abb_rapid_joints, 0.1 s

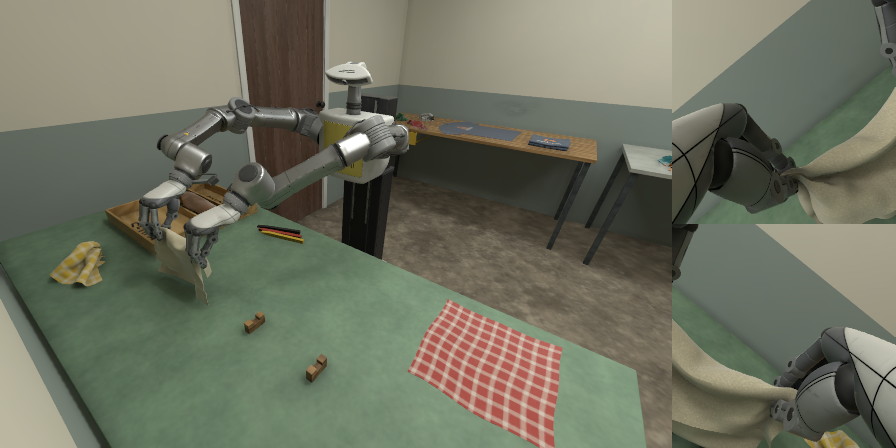R joints 103 26 -114 38 -77 28 -146, 919 -35 962, 31 5 -95, 94 14 31, 0, tips 18 48 132, 27 59 136, 7 58 135, -11 52 132. L joints 101 41 -114 70 57 -28 79, 917 152 963, 30 -3 -95, -95 11 -31, 0, tips 18 -48 133, 26 -58 137, 6 -45 132, -11 -52 132. Torso joints 603. Base. Camera 1195 767 1410, -70 -52 -50, -61 79 3
T_ROB_R: MoveAbsJ [102.7,25.9,-113.6,37.5,-77.2,28.3,-146.2], vmax, fine, tool0;
T_ROB_R: g_MoveTo 0.0;
T_ROB_R: Set_thumb [18.2,47.7,132.2];
T_ROB_R: Set_index [26.9,58.6,135.9];
T_ROB_R: Set_middle [6.9,58.0,134.9];
T_ROB_R: Set_ring [-11.4,52.1,131.5];
T_ROB_L: MoveAbsJ [100.6,41.0,-114.2,69.8,57.0,-27.6,79.1], vmax, fine, tool0;
T_ROB_L: g_MoveTo 0.0;
T_ROB_L: Set_thumb [18.3,-48.4,133.0];
T_ROB_L: Set_index [26.4,-58.1,136.8];
T_ROB_L: Set_middle [5.6,-44.7,132.3];
T_ROB_L: Set_ring [-11.1,-51.7,131.6];
Set_torso [602.7];
Set_base [0.0,0.0,0.0];

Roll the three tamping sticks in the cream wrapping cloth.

T_ROB_R: MoveAbsJ [102.0,25.8,-113.7,38.1,-77.2,28.8,-146.0], vmax, fine, tool0;
T_ROB_R: Set_thumb [20.3,71.2,120.1];
T_ROB_R: Set_index [21.6,41.0,127.5];
T_ROB_R: Set_middle [6.0,49.3,130.5];
T_ROB_R: Set_ring [-11.5,52.0,131.5];
T_ROB_L: MoveAbsJ [99.9,41.0,-114.5,70.5,57.2,-27.6,79.4], vmax, fine, tool0;
T_ROB_L: Set_thumb [18.6,-58.9,129.1];
T_ROB_L: Set_index [22.1,-42.7,131.5];
T_ROB_L: Set_middle [5.7,-46.9,133.6];
Set_base [-0.1,0.1,0.0];
